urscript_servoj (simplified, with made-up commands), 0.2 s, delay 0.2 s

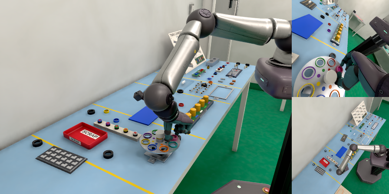R joints -15 82 54 64 121 -101 11, 455 271 56, 0 -4 -100, -52 -85 4, 11, tips 17 28 107, 18 64 109, 6 45 63, -10 43 56, -22 42 51. Torso joints 759. Base. Camera 420 962 517, 18 -90 -41, -98 -19 0
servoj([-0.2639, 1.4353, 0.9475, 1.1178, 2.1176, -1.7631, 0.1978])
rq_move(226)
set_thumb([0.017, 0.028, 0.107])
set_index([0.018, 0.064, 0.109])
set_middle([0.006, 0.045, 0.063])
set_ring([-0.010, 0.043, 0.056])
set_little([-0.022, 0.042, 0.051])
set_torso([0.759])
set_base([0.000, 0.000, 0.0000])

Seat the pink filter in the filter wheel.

servoj([-0.2641, 1.4359, 0.9473, 1.1164, 2.1175, -1.7636, 0.1973])
rq_move(191)
set_thumb([0.017, 0.020, 0.107])
set_index([0.017, 0.074, 0.108])
set_middle([0.006, 0.044, 0.068])
set_ring([-0.010, 0.041, 0.058])
set_little([-0.022, 0.041, 0.053])
set_base([0.000, 0.000, 0.0001])
